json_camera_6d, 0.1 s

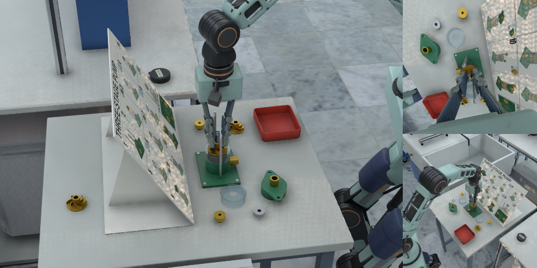R 38 8 1539, 1 78 62, -99 10 -11, 17. Base. Camera 1059, 0 -78 -62
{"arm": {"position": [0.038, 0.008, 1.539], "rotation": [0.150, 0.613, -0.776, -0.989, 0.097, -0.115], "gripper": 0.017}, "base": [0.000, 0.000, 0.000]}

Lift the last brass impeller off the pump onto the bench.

{"arm": {"position": [0.038, 0.008, 1.539], "rotation": [0.150, 0.613, -0.776, -0.989, 0.098, -0.114], "gripper": 0.005}, "base": [0.000, 0.000, 0.000]}
